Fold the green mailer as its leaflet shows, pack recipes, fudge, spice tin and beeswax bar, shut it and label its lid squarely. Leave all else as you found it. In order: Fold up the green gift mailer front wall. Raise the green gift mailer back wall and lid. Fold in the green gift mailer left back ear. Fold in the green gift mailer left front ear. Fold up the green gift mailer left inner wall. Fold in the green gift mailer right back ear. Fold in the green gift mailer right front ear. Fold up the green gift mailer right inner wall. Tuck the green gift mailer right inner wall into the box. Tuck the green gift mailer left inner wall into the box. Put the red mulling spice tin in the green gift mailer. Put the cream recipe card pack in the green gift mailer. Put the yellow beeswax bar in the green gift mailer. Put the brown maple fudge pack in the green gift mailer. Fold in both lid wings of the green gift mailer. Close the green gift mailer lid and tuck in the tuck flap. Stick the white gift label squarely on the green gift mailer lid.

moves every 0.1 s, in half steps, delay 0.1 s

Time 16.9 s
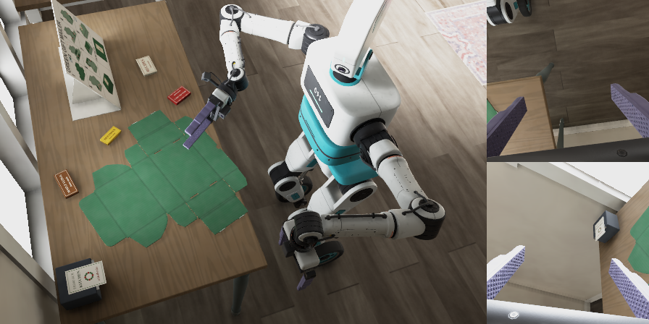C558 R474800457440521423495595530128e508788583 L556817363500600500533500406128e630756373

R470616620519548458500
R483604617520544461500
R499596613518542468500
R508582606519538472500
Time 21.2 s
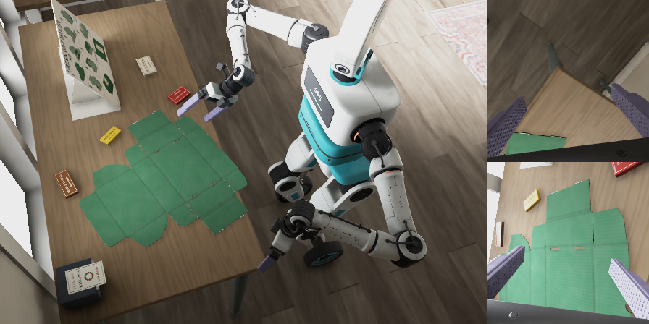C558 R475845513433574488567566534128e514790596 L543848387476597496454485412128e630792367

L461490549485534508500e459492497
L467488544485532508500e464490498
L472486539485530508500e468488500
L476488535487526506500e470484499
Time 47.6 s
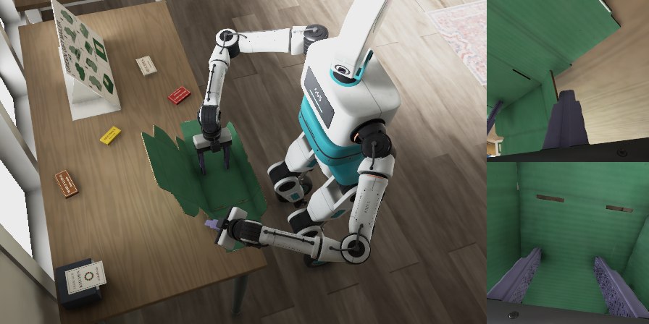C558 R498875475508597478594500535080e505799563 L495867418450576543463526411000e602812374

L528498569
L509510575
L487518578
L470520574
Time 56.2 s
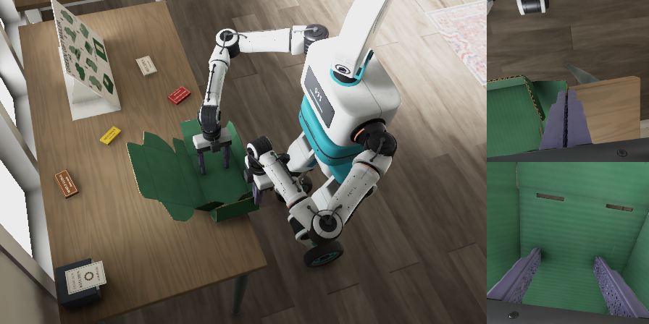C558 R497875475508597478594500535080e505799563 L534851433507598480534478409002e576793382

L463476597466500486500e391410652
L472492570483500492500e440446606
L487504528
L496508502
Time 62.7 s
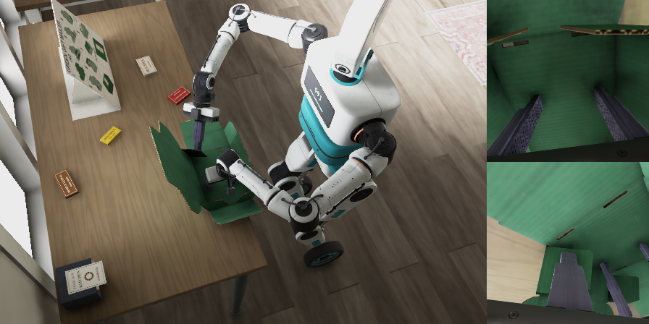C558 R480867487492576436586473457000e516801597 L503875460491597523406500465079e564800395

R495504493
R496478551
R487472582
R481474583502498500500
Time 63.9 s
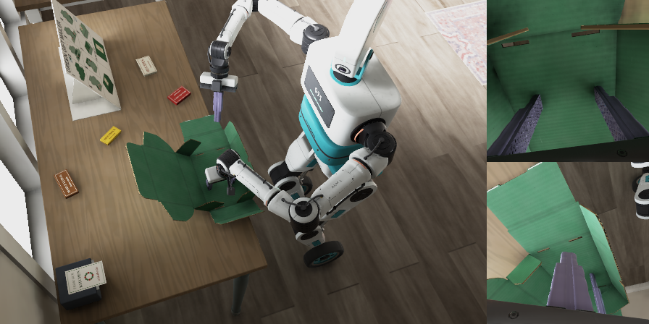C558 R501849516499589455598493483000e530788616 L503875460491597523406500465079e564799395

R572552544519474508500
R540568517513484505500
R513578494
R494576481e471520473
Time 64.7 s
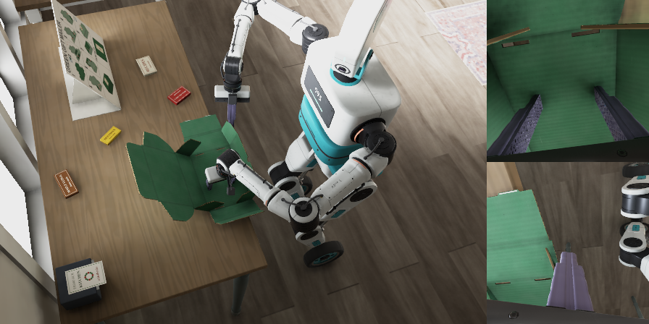C558 R510868520501595469600500503000e527792613 L503875460491597523406500465079e564799395

R451494427
R469506421
R501516421
R532520426
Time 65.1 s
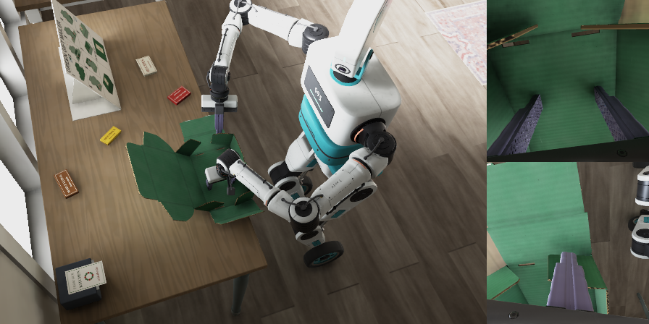C558 R500867505501595469600500503000e516793598 L503875460491597523406500465079e564799395

R554516431e473508443
R556510443e480508452
R511502489e497500492
R462494537
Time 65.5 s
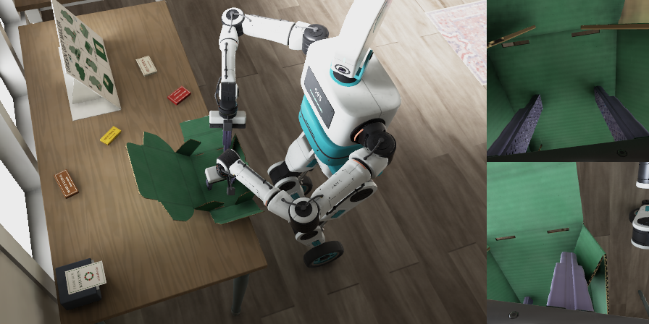C558 R509870491501595469600500503000e510796586 L503875460491597523406500465079e564800395

R445488565
R456480572
R465458564
R470434554
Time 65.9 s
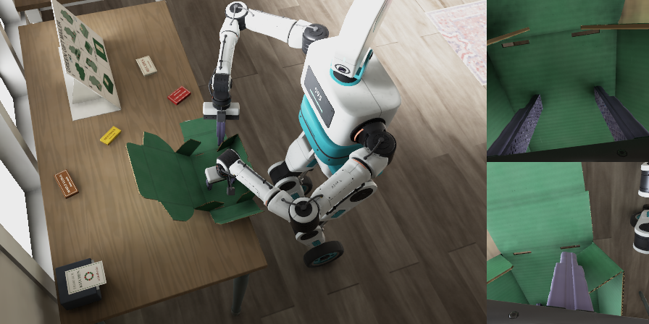C558 R501867502501595468600500503000e515794596 L503875460491597523406500465079e564800395

R472408539
R477400525
R485434512
R494478505
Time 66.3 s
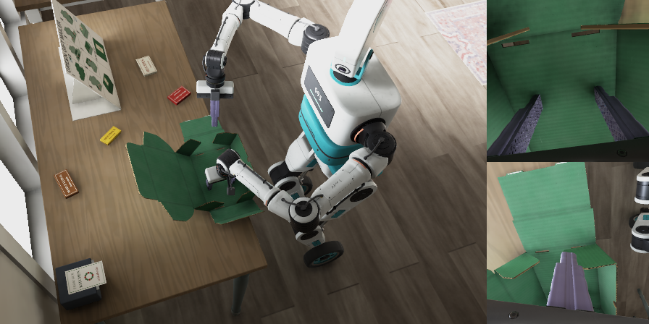C558 R495849511500595468600501503000e519787603 L503875460491597523406500465079e564800395

R498500500
hold
hold
hold
R501506512503524490514e505494509
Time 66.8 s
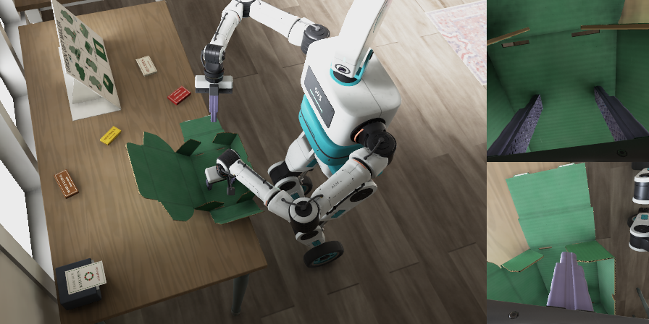C558 R495846511501595468600500503000e519786603 L503875460491597523406500465079e564800395

R503510526504548479517e510496517
R506512532503558475500e514500520
R508514531503558475525e517502522
R506512532503556475500e516500520
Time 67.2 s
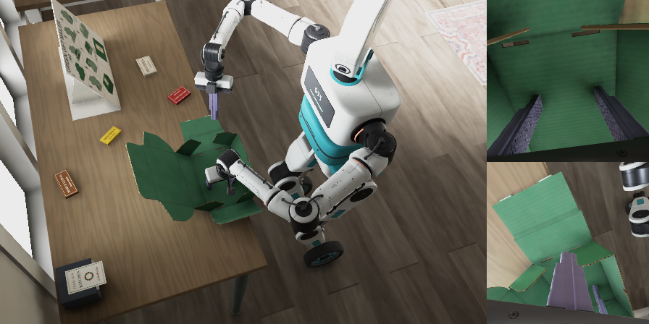C558 R496847516503595470596489475000e521786606 L503875460491597523406500465079e564800395

R506512532505556475518
R505514530503554475500
R503514528503550477508
R503514528502544480500
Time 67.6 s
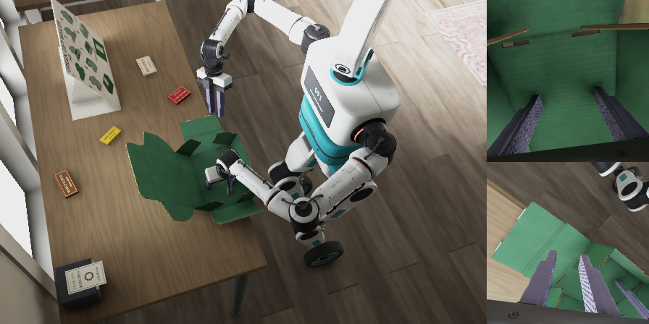C558 R497850523508595470574474438034e525786611 L503875460491597523406500465079e564799395

R501520528500540482503
R498534538495542478500
R494550551491542475500
R485570558483526478500
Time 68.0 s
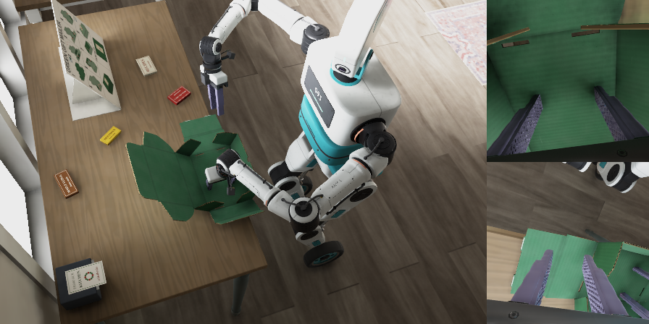C558 R498855529512593466545464418045e530788616 L503875460491597523406500465079e564799395

R482584554478510486500
R488586532477502491500
R496574502481500494497
R506540479488500497500
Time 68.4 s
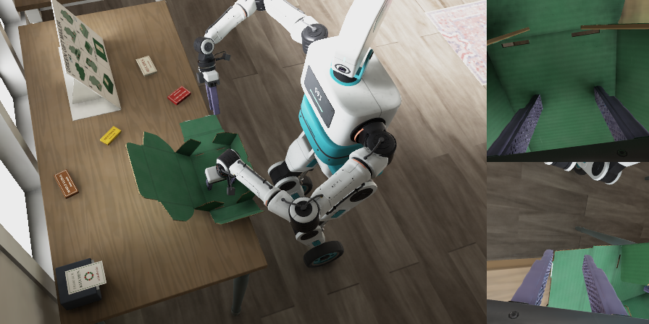C558 R495871540519585451529447420045e536792621 L503875460491597523406500465079e564799395

R512502466494500499479
R509468471492500497500e498490500
R507444471487500495477
R512442460494500499500
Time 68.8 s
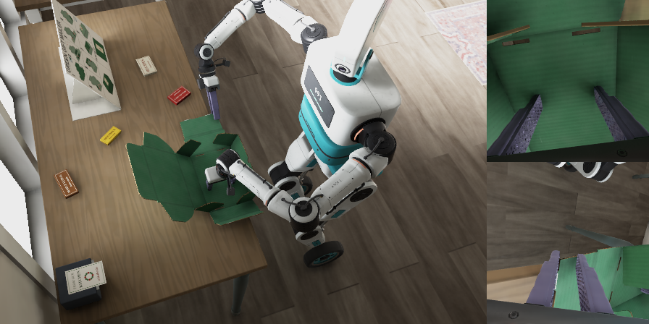C558 R497873536520581445527441424025e535793620 L503875460492597522406500465079e564799394

R515454454502500500494
R510474467502498500489
R503492490
hold
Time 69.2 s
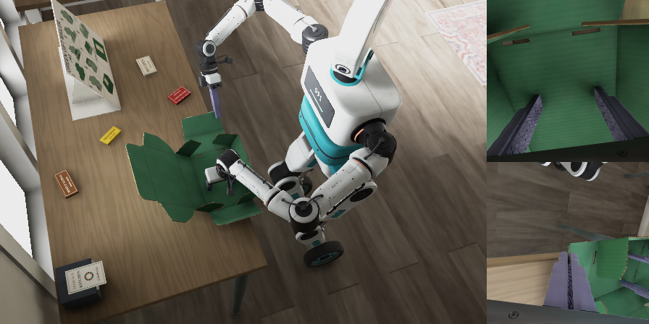C558 R499864529520581444527441424002e535791620 L503875460492597522406500465079e564799395

R503498490502500500500
R508492479523498507500
R511484471544498515500
R512478466552498518500
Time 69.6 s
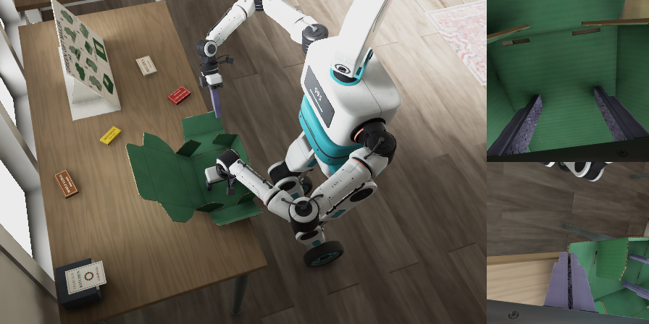C558 R499863529518585451529448420002e533791619 L503875460492597522406500465079e564799395

R512476466552498518500e420470417
R514472462552498518500 L500518502
R517466454552498518500
R520460443552500518500
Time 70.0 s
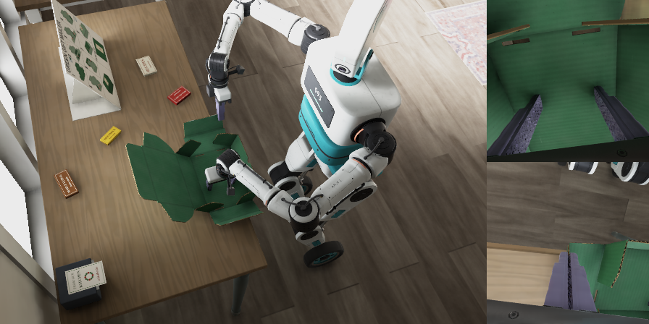C558 R501857522503600492534492406002e517784600 L503875460492597522406500465079e564799395

R524460431550500518500
R530466412546498515500e473462302
R535476403538498512500
R526492431517498506500
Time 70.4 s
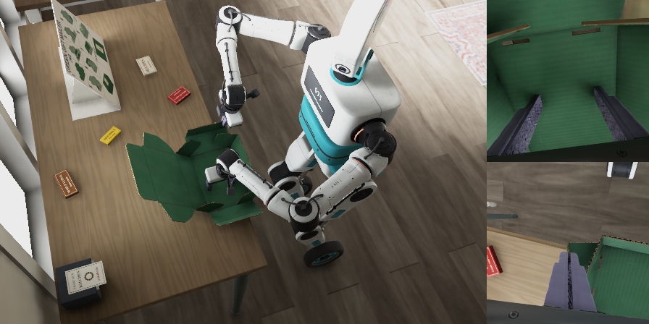C558 R506848509488593534531537412002e505775560 L503875460492597522406500465079e563799395

R511506471
R501512494492500497500
hold
hold
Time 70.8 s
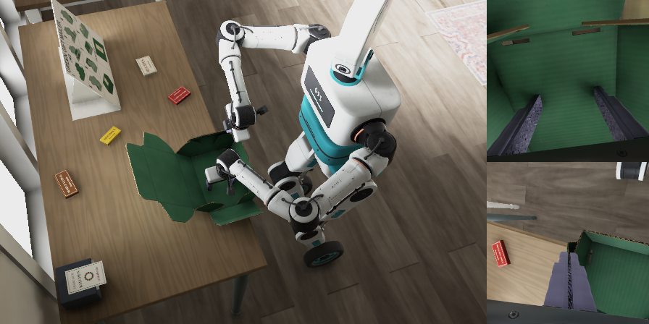C558 R509845501484588544530547417002e506773544 L503875460491597522406500465079e564799395

R490518521468500488500e491496594 L502468498
R481520546441500479500e493504686 L503420494
R478518557429500474500 L499386488500500500500
R481508559441500479500 L501392476498500496523
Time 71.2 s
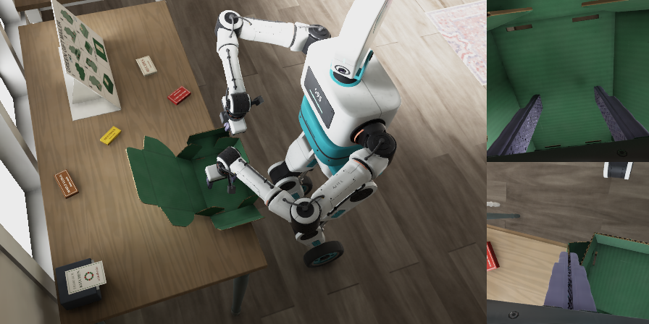C558 R507847505491596525533527410002e505773563 L503867459491597523406500465079e564795393

R488500536466500488500 L496420444490502487500
L486450415483504476540
R496500500500502500500e500498496 L478470396480506468535e468462538
L478480394478506468500
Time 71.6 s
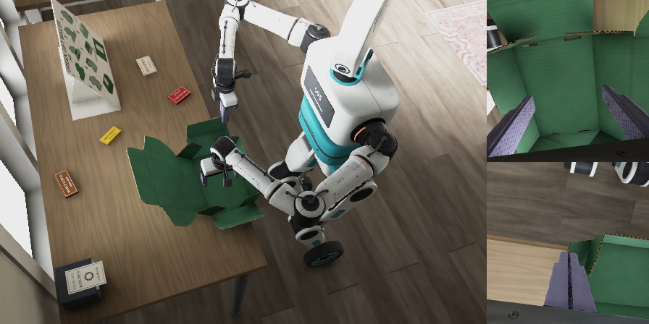C558 R505848513501600497535496406002e511779590 L502849448501599516406506466113e563786393

L488488431486504480500
hold
hold
R500500500
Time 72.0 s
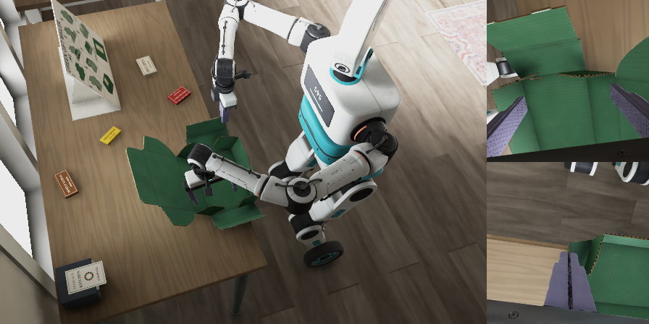C558 R505848513501600497534496406002e511779590 L499846433517598507407518468127e558782400

hold
hold
R502500500
hold
hold
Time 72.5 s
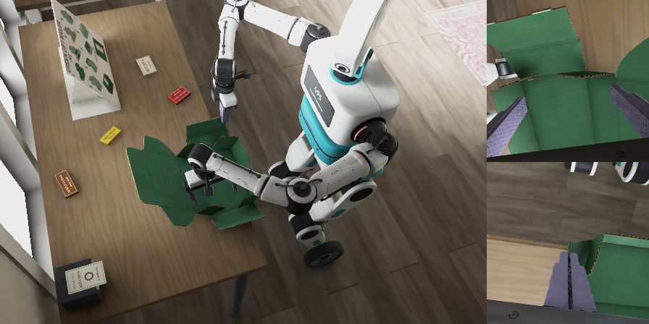C558 R505848513501600497534497406002e511779590 L499847433516599506407517468127e558782400

hold
L505530487
L512556479500502500500
L522550485498502504500
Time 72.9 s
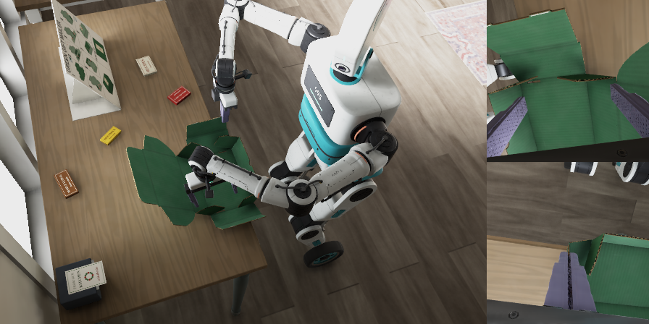C558 R505848513501600497534497406002e511779590 L500851431516598506407517468127e558783399

L534526502497502508500
L542508513497502510500
L546506519499504506500e528496467
L546510519e522496477
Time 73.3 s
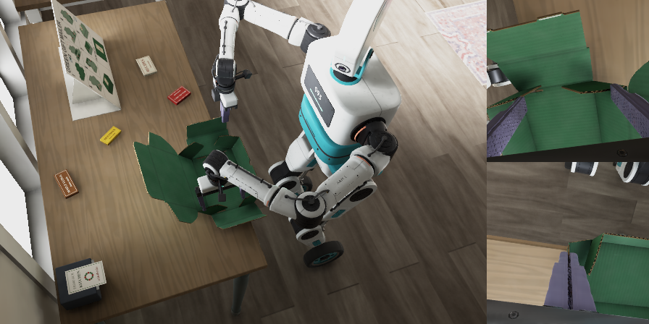C558 R505848514501600497534497406002e511779590 L507855432509600503405510469127e564786392

L542514517500502498495
L528520513500500502500
R498504502496500498500 L513522507498498504482
R494512515475502489500 L502524502498496504500
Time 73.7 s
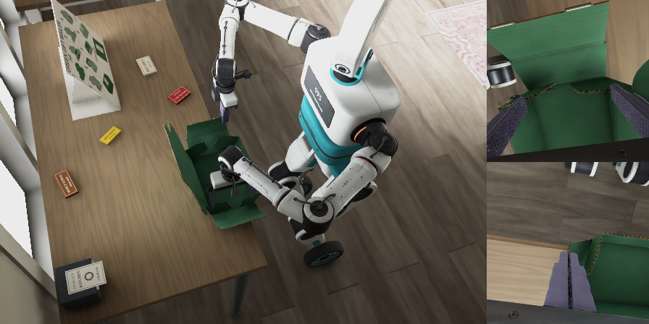C558 R505847513501600497534497406002e511779590 L514856435504600502405504470126e569785387

R489520527451502479500 L496528502498496504476
R488522534441502475500 L494526505499496506500
R490520531443502476500 L496526504499496506494
R492512519466502486500 L502528502
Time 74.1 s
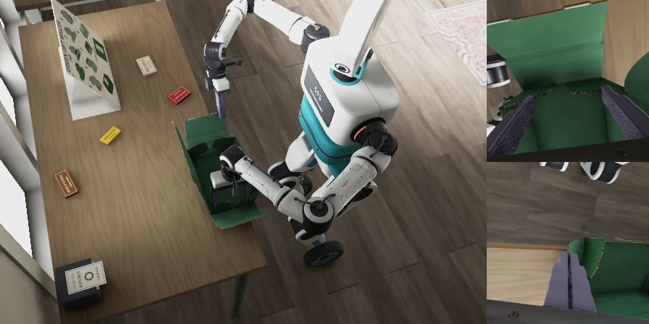C558 R502851520514592463531460414002e524786610 L512857435500600500405500468094e569785387

R497504506489502495522 L502526500500498504483
hold
L502520498
L502520500
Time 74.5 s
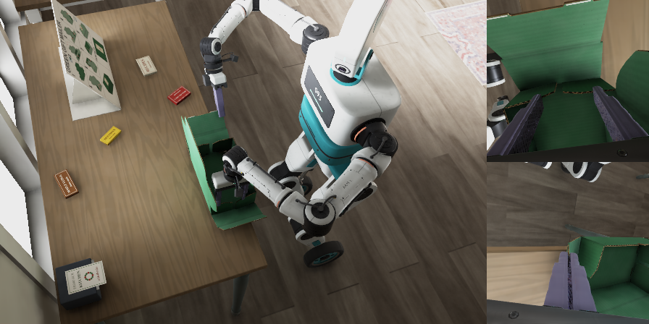C558 R502852522517587453529450418010e530789616 L512858435497600500406497467076e570786386

hold
R498502500500500500500
hold
hold
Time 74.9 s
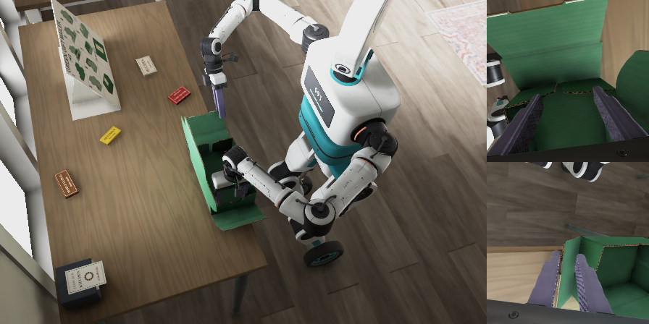C558 R502852522517587453529450418024e530789616 L512858435497600500406497467076e570786386

R498500498
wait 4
R483472524496500500513
R461450549490500499525
R432474552476502499500
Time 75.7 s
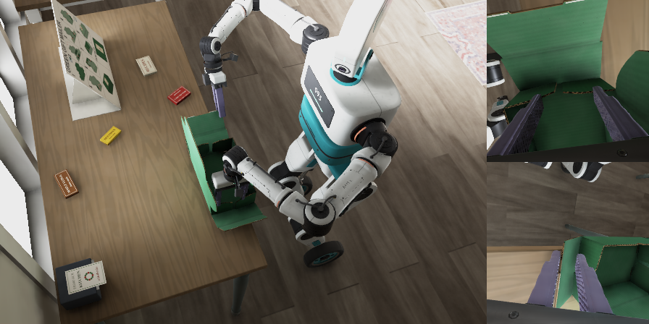C558 R501849523517586453529450419024e532788617 L512858435497600500406497467076e570786386

R410518539465506496534
R408546521463510496500e491518493
R421556499466510498519
R440562467472508501500
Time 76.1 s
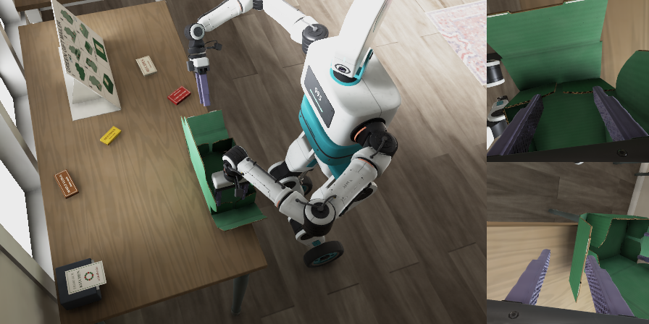C558 R484850532517573434525432431058e534790619 L512858435497600500406497467076e570786386

R461566440480508500500
R479542424488508501500
R495512420496506502500
R509486418
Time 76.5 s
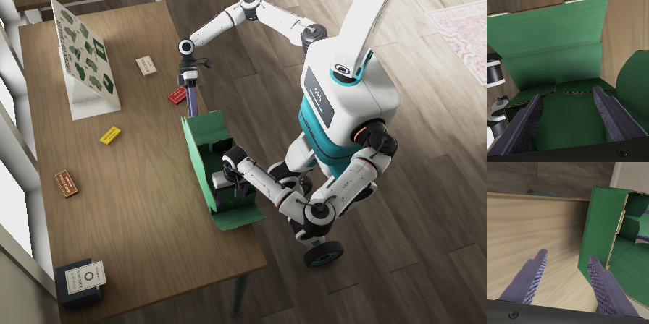C558 R475861522513561422521421442062e527798612 L512858435497600500406497467076e570786386

R515474420
R519476417500502502500e482490480
R521486417500504502497e479492476
R517498424500504504500e479496474
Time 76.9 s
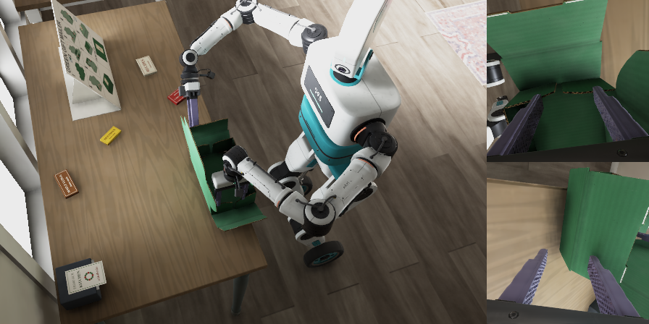C558 R478857504511561422522422442062e523797607 L512858435497600500406497467076e570786386

R512508432507506507490e479490474
R505512443522508516500e472468467
R501512458533510520500e467446460
R495508476522508516500e479458472
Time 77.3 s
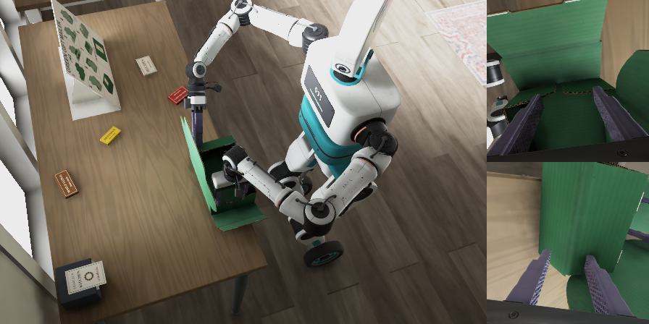C558 R481857490503567426524427436052e518794601 L512858435497600500406497467076e570786386

hold
R498506498
R498504498502500500500 L504520500500500498500
hold
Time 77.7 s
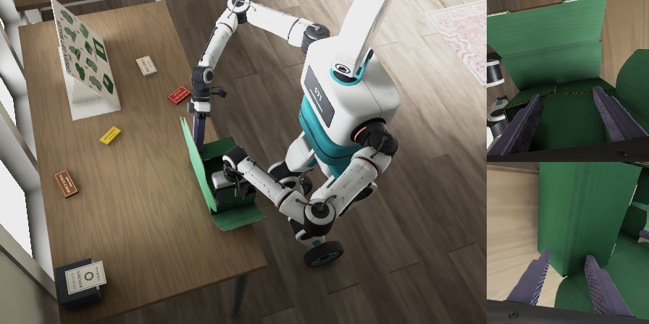C558 R481857487496573432526435429052e515788598 L512858435497600500406497467076e570786386

hold
R497508494519502512500
R497510490539506526500
R495512491544510533500
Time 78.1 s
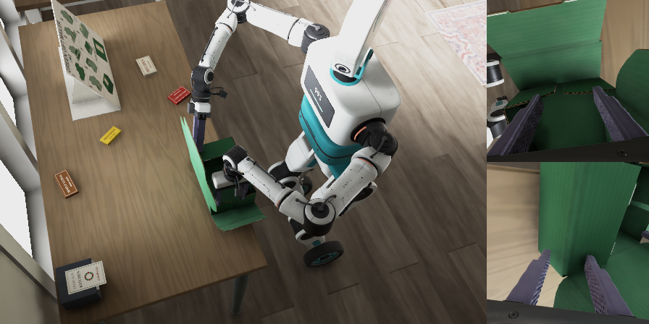C558 R481858486493577436528440425052e514786596 L512858435497600499406497467076e570786386

R495516494540510536497
R496522498537508538500
R496526500533508540500
R496530502527508543497
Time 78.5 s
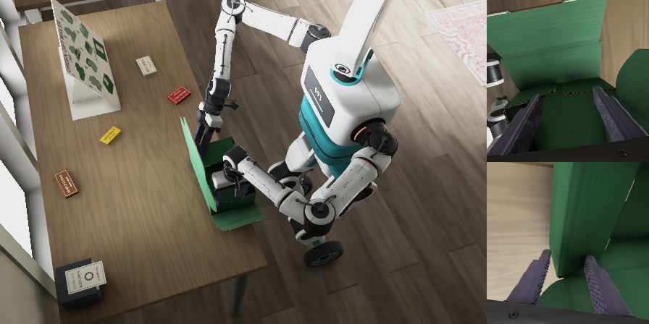C558 R480860485467586462535473410049e508776581 L512858435497600499406497467076e570786386

R496536504521506542495
R498540504512504535500
R502542504505502526494e493540460
R503542506502500516500e497534474
